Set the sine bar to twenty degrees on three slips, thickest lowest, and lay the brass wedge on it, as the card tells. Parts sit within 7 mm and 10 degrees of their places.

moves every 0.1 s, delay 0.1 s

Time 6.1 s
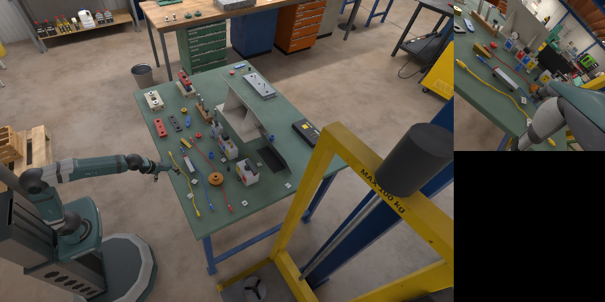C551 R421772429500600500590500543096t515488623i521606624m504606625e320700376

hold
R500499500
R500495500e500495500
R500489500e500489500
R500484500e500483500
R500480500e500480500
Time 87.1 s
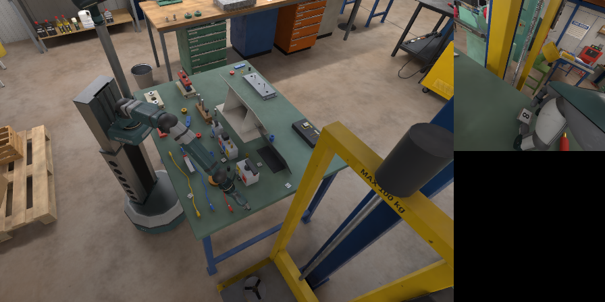C551 R525807407528595515555497417025t517519607i516575608m506544574e431711463

R501505501
hold
Rt499499500
hold
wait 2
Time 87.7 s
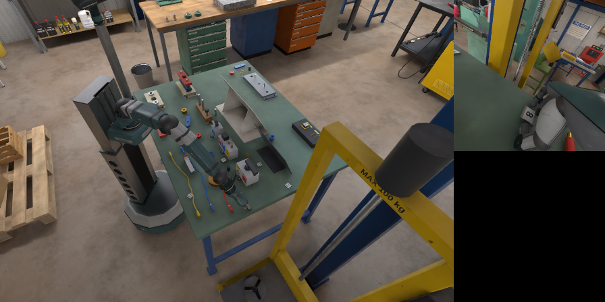C551 R525808408528595515555497417025t517519606i516575608m506544574e431712463

Rt500499501
hold
Rt500498501
Rt499498501
Rt500503500i501495500
Rt500504500
Ri500495500
Rt500503500i500495500
Ri500495500
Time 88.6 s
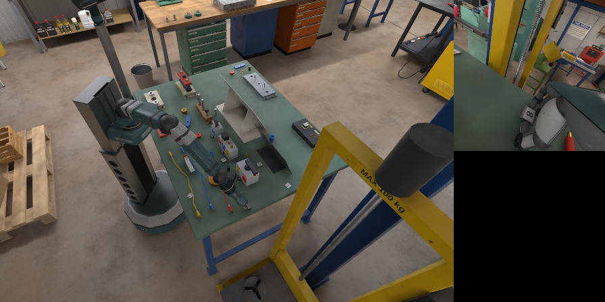C551 R525808408528595515555497417019t517522606i517569608m506544574e431712463

Rt500503500i501495500
Rt500504500i501495500
Rt500504500i501495500
Rt499500500i500499499
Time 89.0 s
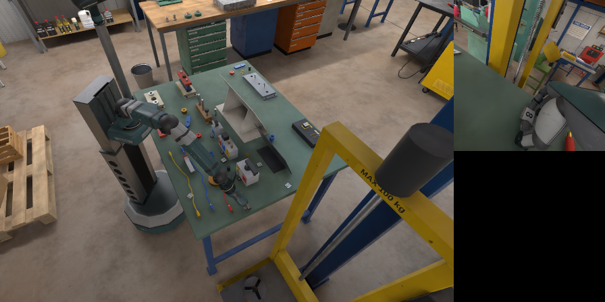C551 R525808408528595515555497417015t517525606i518564608m506544574e431712463

Rt500502499i500497498m500500498
Rt500503499i501496497m500500497
R500497499m500500497
R500492500t500504499i501495498m500500497
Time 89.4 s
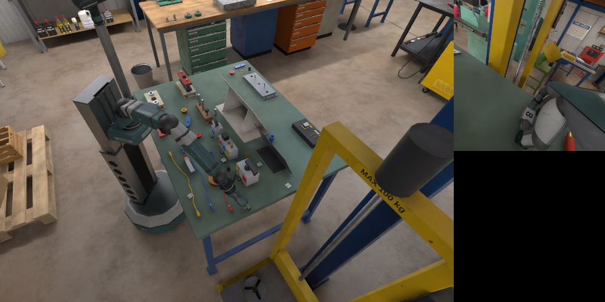C551 R525808408528595515555497417014t518526606i518565608m506544572e431712463

R499485501t499503499m500500497
R496480505t499501499i500497499m500500497
R487475517500499500500m500500497
R478474530500498500500
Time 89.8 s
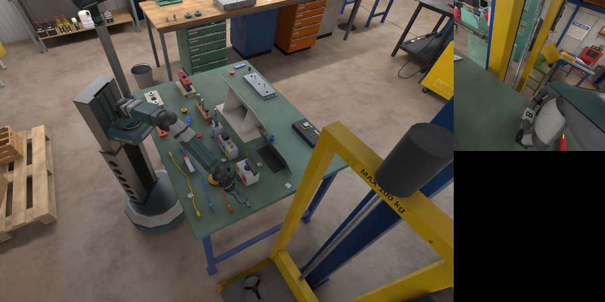C551 R523801411528595515556497417014t517526607i518565608m506544568e429702465

R472474539500497500500m500500499
R469476543500497501500
R469477544501497501500i500496498
R469477544501497501500t500502499i500495498m500500499
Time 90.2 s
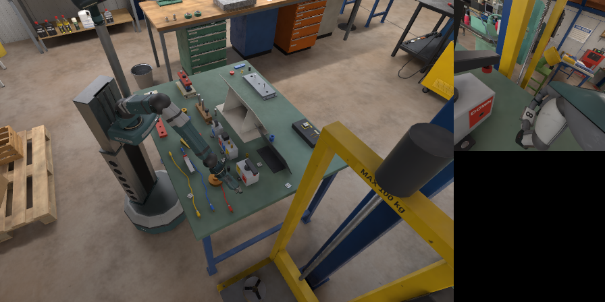C551 R512792425528595516559496419014t517526606i518565608m506544567e424686471

R469477544500496500500i501495498m500501498
R469477545500496500500t500503499
R469477545501496501500i501494498m500501498
R470477545501495501500m500500498
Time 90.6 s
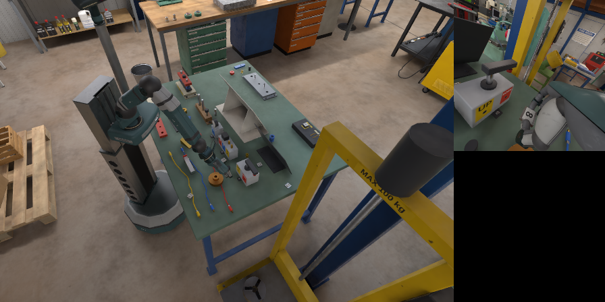C551 R498782443527595517563496422014t517526607i518565608m506545565e415669480

R470478544501495501500m500500498
R470478545501495500500
R471478546501494500500
R473479548500493501500
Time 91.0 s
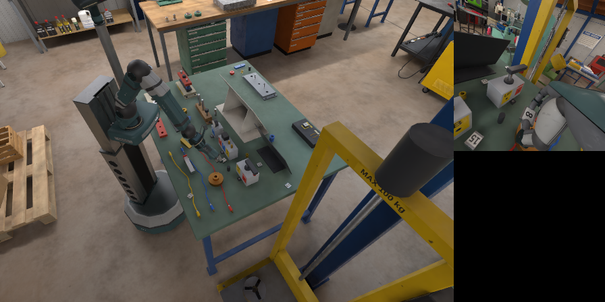C551 R485773461526595519568496426014t517526607i517565608m506545563e404656490

R475481550500492501500
R477482552501491501500
R481484554501490500500
R484486555501488500500
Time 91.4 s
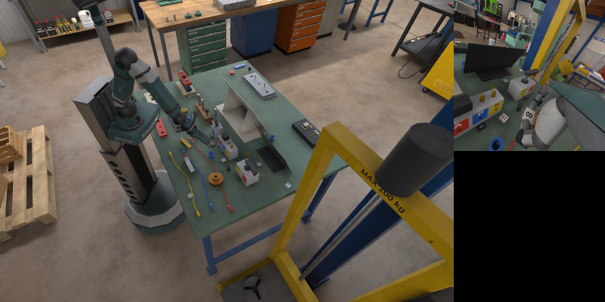C551 R475765481523595522576497435014t517526607i517565608m506545563e390648501

R486488557501487501500
R489490558501486501500
R492492560501485500500
R495493561501485500500
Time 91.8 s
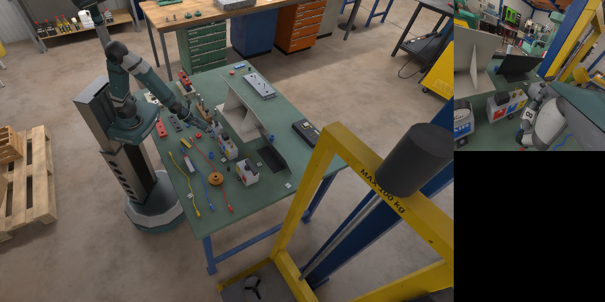C551 R469760503519595526586497450014t517526607i517565608m506545563e379644508

R497496562501484500500
R499497562501484500500
R496498562501484500500
R491499562501484500500
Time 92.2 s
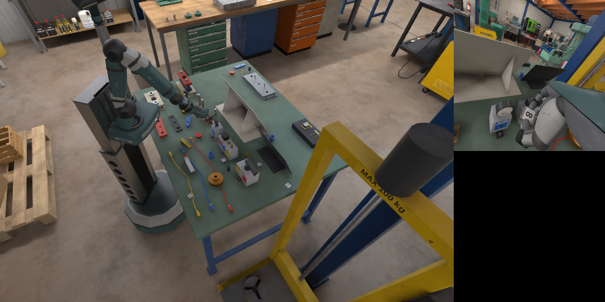C551 R467759527513595530595497470014t517526607i517565608m506545563e376643511

R486500561501484500500
R483500559501484500500
R478499558501484500500
R474499556501484501500
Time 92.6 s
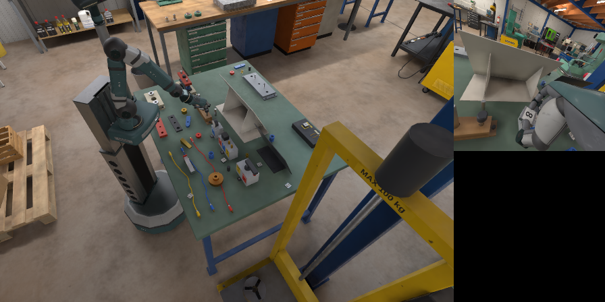C551 R461759550506595532600496492014t517526607i517565608m506545563e376643515

R471500555501484501500
R471500555501484500500
R472501556501484500500
R474501558501485501500
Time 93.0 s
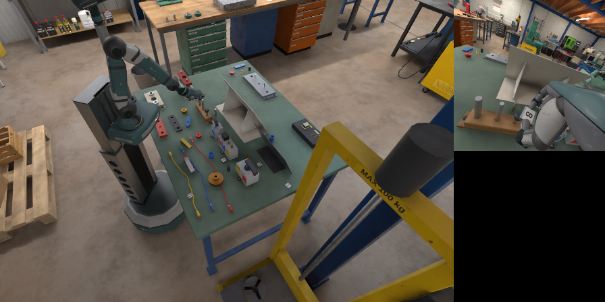C551 R448759574498595532598497517014t517526607i517565608m506545563e374643519

R477501559501485501500
R480501560501486500500
R483502560501487500500
R485502561501488500500
